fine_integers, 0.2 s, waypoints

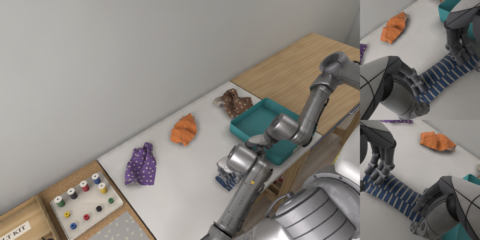R 414 -85 855, -26 11 -96, 96 11 -25, 20, tips 16 33 134, 25 68 135, 7 69 135, -11 69 131. L 414 40 855, -26 -11 -96, -96 11 25, 20, tips 16 -33 134, 25 -69 135, 6 -69 135, -11 -69 131. Base. Camera 46 549 1783, 58 -41 -70, -62 -79 -5
41421,-8450,85494,-19353,-21228,1415,1975,1560,3267,13426,2530,6841,13515,660,6881,13536,-1106,6891,13127,41431,4016,85539,19335,-21229,-1421,2029,1557,-3257,13441,2472,-6911,13510,638,-6899,13499,-1138,-6931,13126,0,0,0

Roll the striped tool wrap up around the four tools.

41421,-8450,84894,-19386,-21268,1314,1993,1569,3216,13405,2498,6912,13503,644,6984,13508,-1103,6888,13175,41431,4016,84939,19365,-21248,-1373,2071,1565,-3238,13412,2454,-6933,13507,638,-6987,13527,-1135,-6935,13123,39,46,5
